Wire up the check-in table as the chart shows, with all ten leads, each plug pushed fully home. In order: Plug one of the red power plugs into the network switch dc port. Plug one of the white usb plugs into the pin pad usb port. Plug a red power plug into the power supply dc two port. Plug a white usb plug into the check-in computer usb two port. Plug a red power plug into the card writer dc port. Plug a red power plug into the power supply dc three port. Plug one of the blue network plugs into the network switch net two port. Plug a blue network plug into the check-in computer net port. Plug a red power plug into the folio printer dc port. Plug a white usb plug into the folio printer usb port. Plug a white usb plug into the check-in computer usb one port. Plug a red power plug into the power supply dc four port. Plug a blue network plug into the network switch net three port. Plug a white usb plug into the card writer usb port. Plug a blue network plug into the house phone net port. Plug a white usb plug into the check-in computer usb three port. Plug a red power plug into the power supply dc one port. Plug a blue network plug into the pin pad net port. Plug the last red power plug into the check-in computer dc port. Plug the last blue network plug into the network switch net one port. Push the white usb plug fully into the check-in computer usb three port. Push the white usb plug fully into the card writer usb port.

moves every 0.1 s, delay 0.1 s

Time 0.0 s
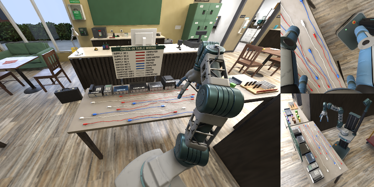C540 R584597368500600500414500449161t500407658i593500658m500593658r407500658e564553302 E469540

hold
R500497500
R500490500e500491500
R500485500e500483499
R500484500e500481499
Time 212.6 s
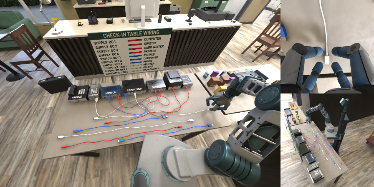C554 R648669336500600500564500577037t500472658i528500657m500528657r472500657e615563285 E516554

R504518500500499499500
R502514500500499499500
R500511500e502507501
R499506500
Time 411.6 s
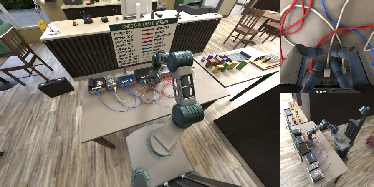C554 R537672408500600500411500546030t500475658i525500657m500523658r477500658e552571348 E483554

hold
Rm500494500r506500500
Rm500494500r506500500
Rm500494500r506500500
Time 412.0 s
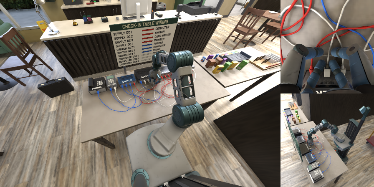C554 R537672408500600500411500546024t500475658i525500657m500517658r483500658e552571348 E483554

Rm500494500r506500500
Rm500494499r506500499
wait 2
R500500501501500500500m500491497r507500497
R500499503502500500500m500489495r511500495
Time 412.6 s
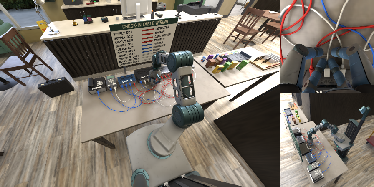C554 R537672409500600500411500546020t500475658i525500657m500514659r487500659e552571348 E483554

R500499504503500501500m500488495r512500495
R499499504504500501500m500487493r512500494
R498499506504500501500m500487493r513500493
R497499507503500501500
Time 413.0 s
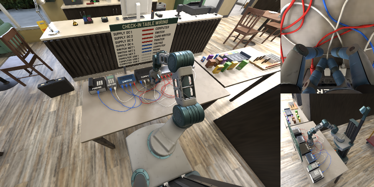C554 R537672409499600504411497546018t500475658i526500657m500512659r489500658e552570347 E483554

R497500508m500487493
R498500509r513500493
R497500509
hold
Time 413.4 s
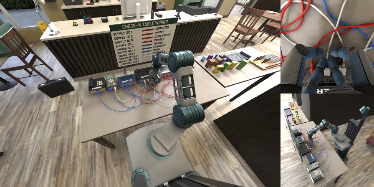C554 R537672410499600504411497546018t500475658i526500657m500511658r489500658e552570348 E483554

R499500504
R500499500m500498499r502500499
R500499500m500496498r503500498
Rm500494496r505500497
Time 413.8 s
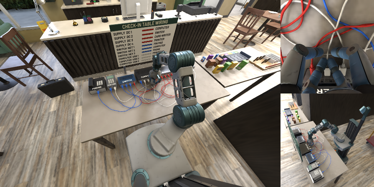C554 R537672409498600505411496546019t500475658i526500657m500512659r488500659e553569346 E483554

Rm500491495r507500496
Rm500489494r509500495
Rt500499500m500506498r493500499
R500499501t500497500i502500500m500520499r479500499
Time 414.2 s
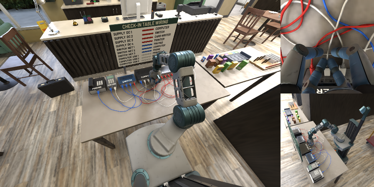C554 R537672409498600505411496546019t500474658i526500657m500513658r488500657e553569346 E483554

R500499500m500523498r477500498
Ri502500500r482500499
R500500500m500504500r496500500
Rm500498501r503500501
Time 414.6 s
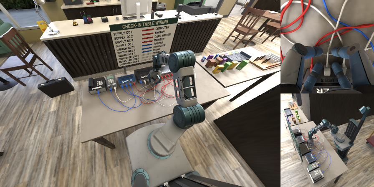C554 R537672409498600506411496546041t500472658i527500657m500532656r467500656e553569346 E483554

Rm500497502r505500502
Rm500497501
hold
R500500499
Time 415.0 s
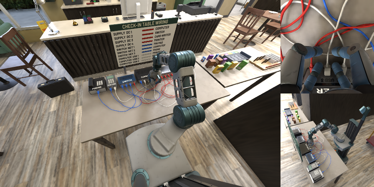C554 R537672409498600506411496546038t500472658i528500657m500529657r472500658e553569346 E483554

R501499498
R501498497
R501497496
R502492494
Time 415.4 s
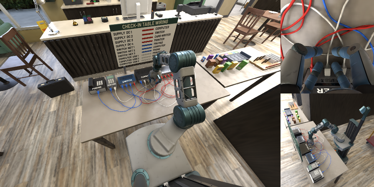C554 R537671408498600506411496546038t500472658i528500657m500528657r472500658e553568345 E483554

R505486491
R514484485500501500500
R525486481500504500500
R538485481500511500500
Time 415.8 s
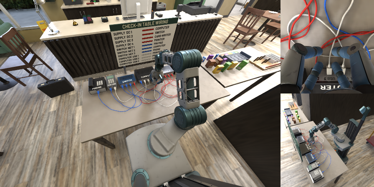C554 R545664402499600506413496550038t500472658i528500657m500528657r472500658e557563338 E483554

R547484482500519500500
R552481485501523500500
R554479487501524500500
R554477489501524500500
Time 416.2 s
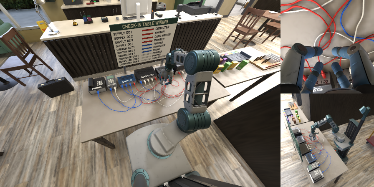C554 R567656395501600508435494575038t500472658i528500657m500528657r472500658e567558327 E483554

R554477490501524500500e522496480
R554478490500524500500
R553479490500524500500
R547480492501521499500
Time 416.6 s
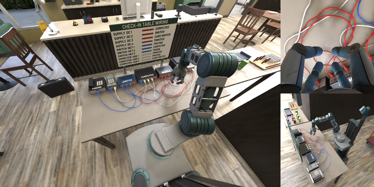C554 R590647391503600509465493593038t500472658i528500657m500528657r472500658e576556320 E483554

R542482493501518499500
R534486494500515499500
R526490496500512499500
R514494498500507500500
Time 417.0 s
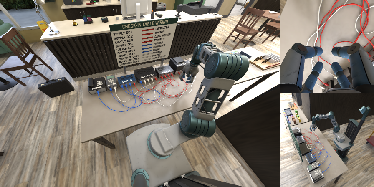C554 R602642389506599508483493598038t500472658i528500657m500528657r472500658e580555317 E483554

hold
hold
hold
hold
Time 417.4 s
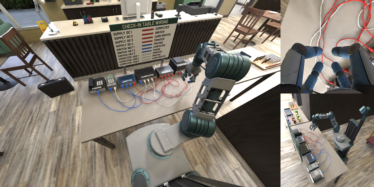C554 R604641389506599508485493599038t500472658i528500657m500528657r472500658e580555317 E483554

hold
R499500501
B500500499
hold
R499500500 B500500497
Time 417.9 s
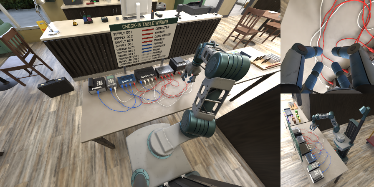C554 R603641389506599508485493599038t500472658i528500657m500528657r472500658e580555317 E483554

B500500496
R498500501500499500500 B500500496
R497500502 B500500496
R496500502 B500500495
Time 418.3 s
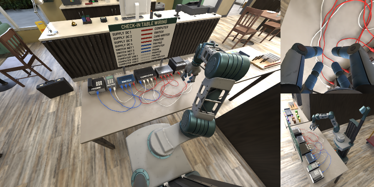C554 R603641389506599508484493598038t500472658i528500657m500528657r472500658e580555317 E483554

R496500502500499500500 B500500493
R496500502 B500500493
R495500502500499500500 B500500493
R493500503500498500500 B500500493
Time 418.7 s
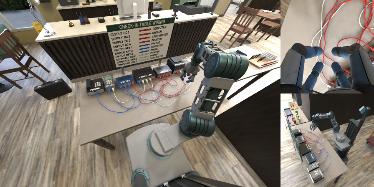C554 R600641390506599508483493598038t500472658i528500657m500528657r472500658e579555318 E483554

R493500503 B500500492
R493500503500499500500 B500500491
R493500503500499500500 B500500490
R491499504500498500500 B500500490
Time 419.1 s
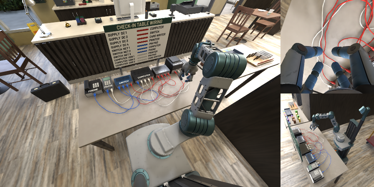C554 R597641392505599509481493598038t500472658i528500657m500528657r472500658e578555319 E483554

R490499504500497500500 B500500489
R490500504 B500500489
R490500504500498500500 B500500488
R489500505500498500500 B500500488
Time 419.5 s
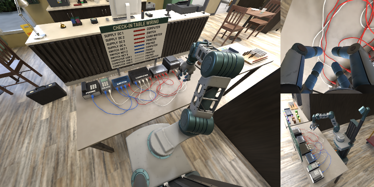C554 R594641393505599509478493597038t500472658i528500657m500528657r472500658e576555320 E483554

R488500505500497500500 B500500487
R488500504500497500500 B500500486
R488500504500498500500 B500500485
R487500505500498500500 B500500485
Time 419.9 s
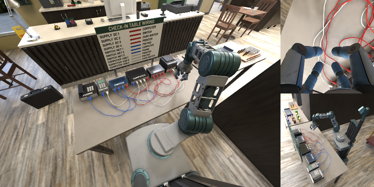C554 R589641395505599509474493596038t500472658i528500657m500528657r472500658e574555321 E483554

R485500505500497500500 B500500485
R484500505500496500500 B500500485
R484500505500497500500 B500500484
R484500505500497500500 B500500483
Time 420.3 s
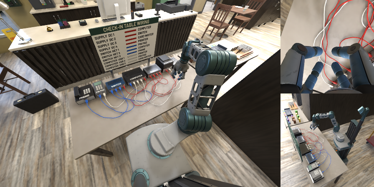C554 R582641397505599509470493595038t500472658i528500657m500528657r472500658e572555323 E483554

R484500505500497500500 B500500482
R484500505500496500500 B500500482
R483500504500496500500 B500500482
R481500504500496500500 B500500481
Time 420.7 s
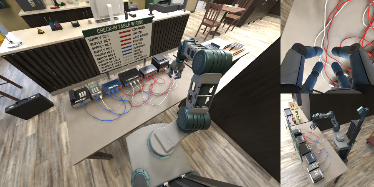C554 R574641400504599509464493593038t500472658i528500657m500528657r472500658e569555325 E483554

R481500505500497500500 B500500481
R481500505500497500500 B500500481
R480500504500496500500 B500500480
R480499503500496500500e495503502 B500500479
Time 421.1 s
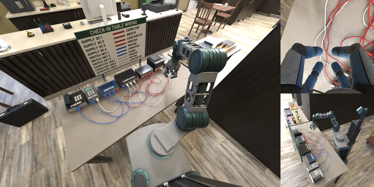C554 R567641401504599509460493591038t500472658i528500657m500528657r472500658e566555326 E483554

R480499503500496500500 B500500479
R480500503500496500500 B500500479
R477501504500495501500 B500500479
R477500503500495501500 B500500478
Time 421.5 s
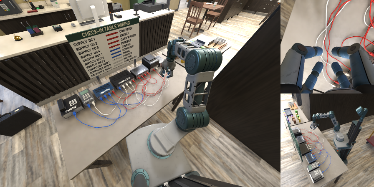C554 R557641403503599510453493588038t500472658i528500657m500528657r472500658e562556328 E483554

R478500502500496500500 B500500478
R477500502500496500500 B500500477
R476500502500495500500 B500500477
R477500502500495500500 B500500477
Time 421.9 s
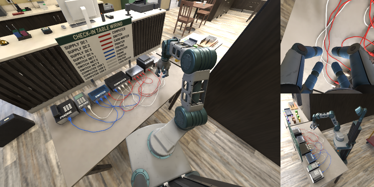C554 R547641404503599510447493585038t500472658i528500657m500528657r472500658e558556329 E483554

R477500501500496500500 B500500477
R475500501500496500500 B500500476
R475500500501495500500 B500500476
R475500500501495500500 B500500476
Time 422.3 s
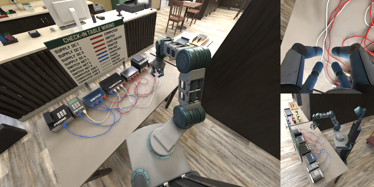C554 R538641404502599510443493582038t500472658i528500657m500528657r472500658e554556331 E483554

R475499499500495500500 B500500476
R474500499499495500500 B500500476
R474500498500495500500 B500500476
R474500498500495501500 B500500475
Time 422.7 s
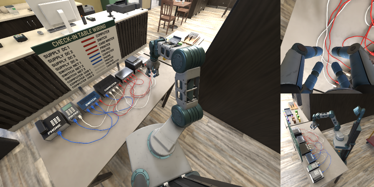C554 R527641404502599510437493577038t500472658i528500657m500528657r472500658e550557332 E483554

R475500497500495501500 B500500475
R475500497500495500500 B500500475
R474500497500495500500 B500500475
R474500496500495500500 B500500475
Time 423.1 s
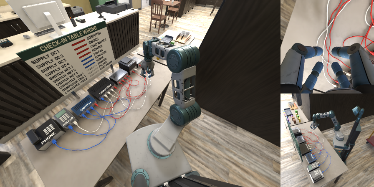C554 R514641402500599510431493572038t500472658i528500657m500528657r472500658e544557333 E483554

R475500495500495500500 B500500475
R474500495500494500500 B500500475
R473500494500494500500e490506501 B500500475
R474500494500495500500e489504501 B500500475
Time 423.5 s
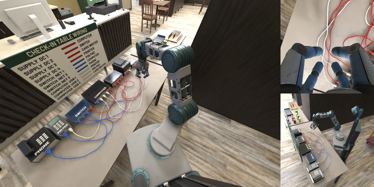C554 R503641400500599510425493566038t500472658i528500657m500528657r472500658e539558333 E483554

R476500493500495500500e488501501 B500500474
R474500493500495500500e489501499 B500500474
R474500492500495500500 B500500475
R475499492500495501500 B500500476
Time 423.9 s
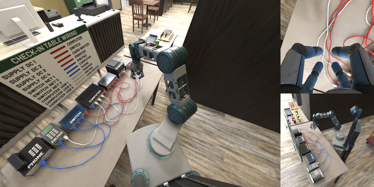C554 R494641397499599510421493561038t500472658i528500657m500528657r472500658e535558334 E483554

R474500492500495501500 B500500475
R475500491500495500500 B500500475
R476500491500495500500 B500500475
R476500490500495500500 B500500476
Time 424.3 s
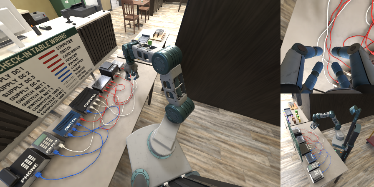C554 R483641394498599510417493555038t500472658i528500657m500528657r472500658e530559334 E483554

R476500490500494500500 B500500476
R476500489500495500500 B500500476
R476500489500495500500 B500500475
R478500489500495500500 B500500476
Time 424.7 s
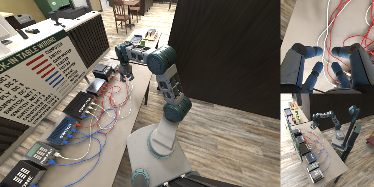C554 R473641389497599510413493548038t500472658i528500657m500528657r472500658e524559333 E483554

R478500488500495500500 B500500477
R478500487500495500500 B500500477
R478500488500495500500 B500500477
R479500488500495500500 B500500477
